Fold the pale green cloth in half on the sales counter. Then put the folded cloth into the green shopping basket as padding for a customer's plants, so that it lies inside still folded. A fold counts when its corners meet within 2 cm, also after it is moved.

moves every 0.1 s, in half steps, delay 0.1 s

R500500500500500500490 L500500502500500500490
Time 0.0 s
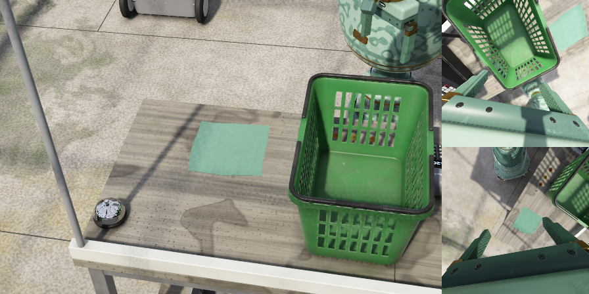C543 R524712631500600500554500416110e514666703 L577714556499600500445500584110e647679552

R486526497498516496500 L477514520498494500500
R465568490495540492480 L441536548494486502481
R445598486493558488500 L410550568492480505500
R439608484491566487489 L401556577492480505490
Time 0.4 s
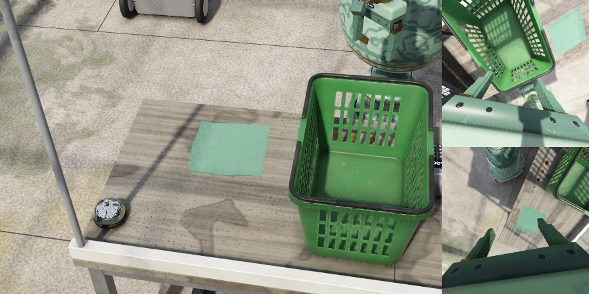C543 R518724630504600497532496405090e508674703 L567721564498600496438502579089e637678552

R441608484489568487500 L403556578492478505500
R445608484489570487489 L407558578492478507489
R443608484489572485500 L407562578492478507500
R441610482489572485490 L405568576492476507490
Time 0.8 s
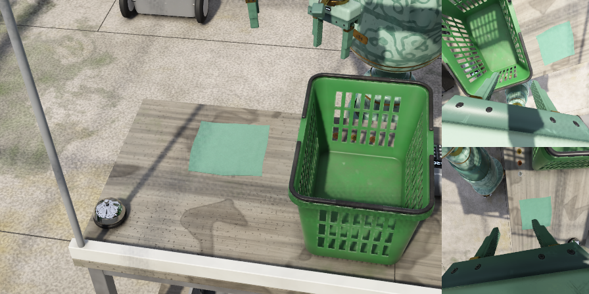C543 R506747626510598486481488402068e500692706 L547733580497599490427505568068e615675558

R439610482489572485500 L409576574492476507500
R441610482489572487491 L412584570492476507490
R443606482489572487500 L422592565493476509500
R443602482489570487492 L430602559491474509492
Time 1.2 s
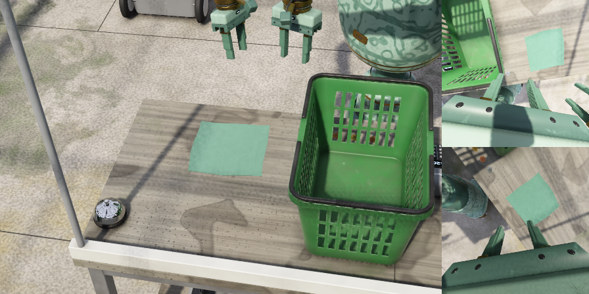C543 R493771623510596474434487426049e497709708 L529750594496599483416505553048e592680569

R447596483491568487500 L441610548491474509500
R451590483491564489494 L450618539492476507494
R457580485491560489500 L462620531495478508500
R459572487491556491494 L473622524493478509495
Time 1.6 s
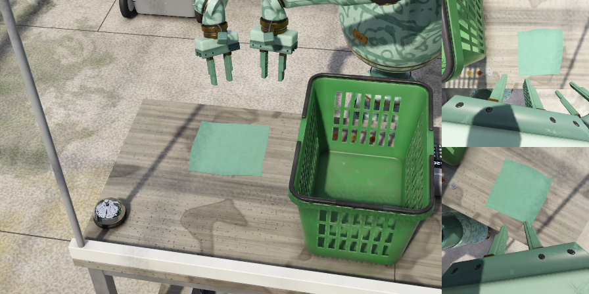C543 R484788620506594466409490459035e497720708 L518771602496597478408505539034e579689578

R463566488491552491500 L479620519493478509500
R465562488493550490495 L481616517494480506495
R465560488493548490500 L483612515494480506500
R467558488493546492500 L483610515494482506500
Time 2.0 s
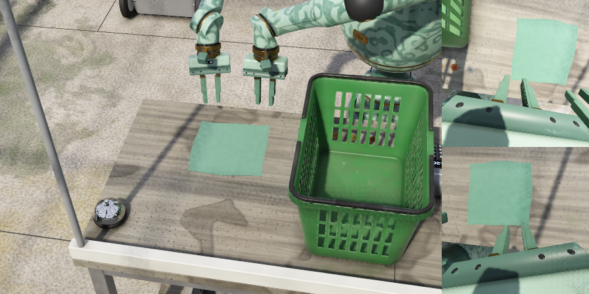C543 R477802618499592460400497496024e500731706 L514796606495596473403502525024e570705587

R477542491496534494500 L489580511494486506500e488574533
R488518497498516498500 L494538504
hold
hold
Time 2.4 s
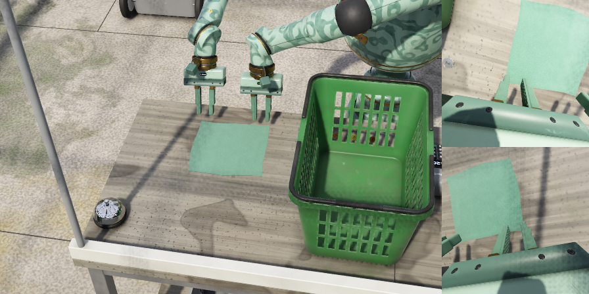C543 R473810617494591459401501515024e503737703 L511810608495595469401500517024e567719594

hold
hold
hold
R502496500
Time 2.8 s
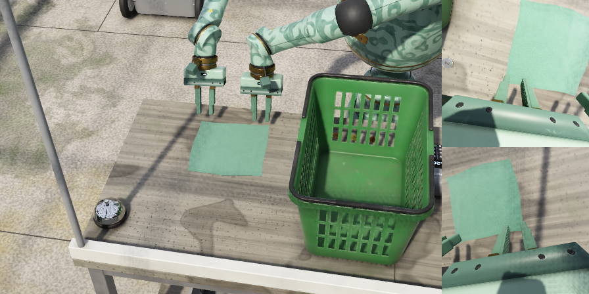C543 R473810617494591459401500515024e503737703 L511810608495595469401500517024e567719594

hold
R500498500
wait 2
R502502498 L502502500
R503520492498502500500 L506520496
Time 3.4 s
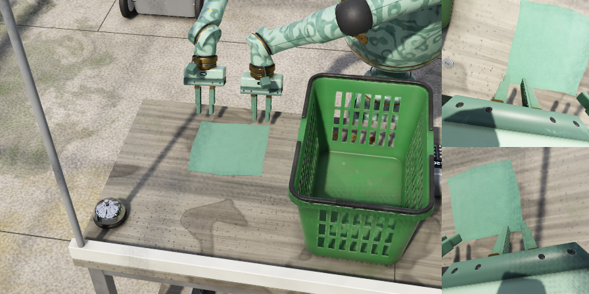C543 R473810617494591459401500515024e503737703 L511810608495595469401500517024e567719594

R505538488 L507536491
R505542490 L507538491502500500500
R502530494500500502500 L504530496
R502518500 L502518500
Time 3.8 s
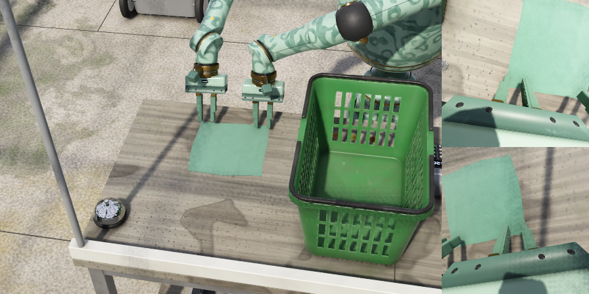C543 R473817615494591458401500515024e506741699 L513817606495595470401500517024e568725594

R500510502 L500508502
R500508500
R500506498
R500506500 L502504500
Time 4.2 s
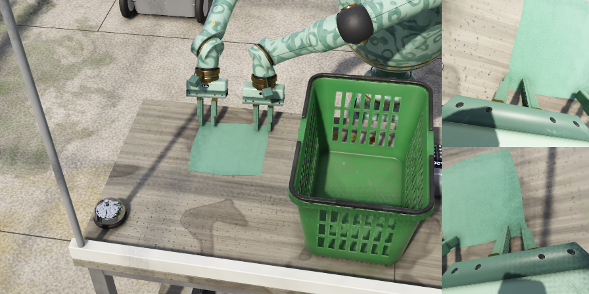C543 R473819615493591458401500516024e507742698 L512818606494595470401500517024e568725594

R500506500
hold
hold
R500506500500500500495 L500504502500500498494
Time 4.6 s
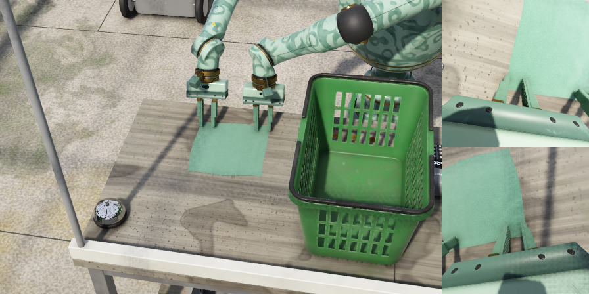C543 R473819615493590458401500516024e507743698 L513818606494595470401499517024e568725594

R502506500 L498506502
R506506502500500498494 L498506502500500498495
R508506499 L496504502
R508508499502500500496 L494504500500500500496
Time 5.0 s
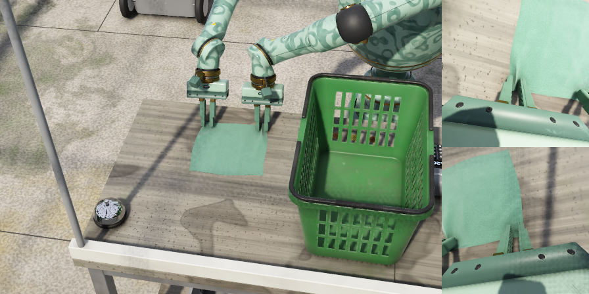C543 R474819615493590457401500516013e507743698 L512818607495595470401500517013e567725595

R510508499502500500500 L494506500
R510506501502500498495 L494506500500500500495
R510506501 L494504500
R508508499 L494504502
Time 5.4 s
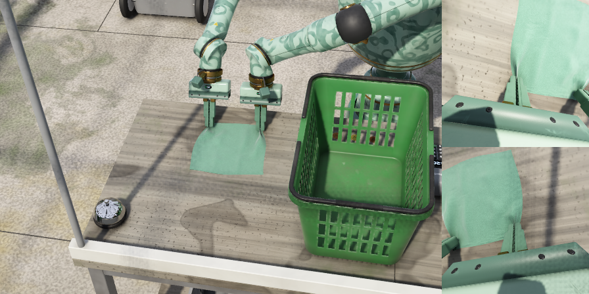C543 R475819614493590458401500516002e507743699 L511818607495595470401500517002e567726596

hold
hold
hold
hold
R505480508 L500478506e501496488
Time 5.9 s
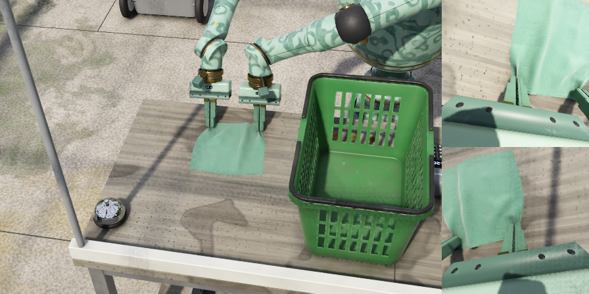C543 R476819614493590458401500516002e507742699 L510818607495595469401500517002e567726597

R507452516 L501450514e503476480
R506426526 L501426522
R508414534500500500500 L506414534
R509408540 L508408538
